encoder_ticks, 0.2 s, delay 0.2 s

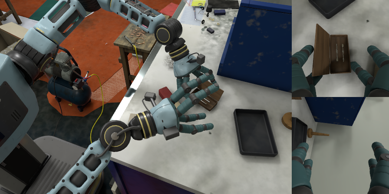R joints 77 -1 -67 73 8 -31 50, 639 204 178, 75 66 3, -10 8 99, 112, tips 19 -66 131, 19 66 131, -19 66 131, -19 -66 131. L joints -33 120 24 92 129 -37 69, 603 358 28, 60 -30 -74, -45 -89 0, 98, tips 19 57 131, 19 -57 131, -19 -28 133, -19 28 132. Torso joints 372. Camera 652 -134 611, -28 56 -78, 92 38 -6
2925,2038,1286,2883,2141,1697,2617,112,19,-66,131,19,66,131,-19,66,131,-19,-66,131,1669,3410,2323,3094,3513,1628,2831,98,19,57,131,19,-57,131,-19,-28,133,-19,28,132,372

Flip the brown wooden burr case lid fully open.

2925,2038,1286,2881,2141,1697,2617,112,19,-66,131,19,66,131,-19,66,131,-19,-66,131,1846,3573,2050,3225,3344,1795,3316,98,19,58,132,19,-57,132,-19,-27,132,-19,26,132,372
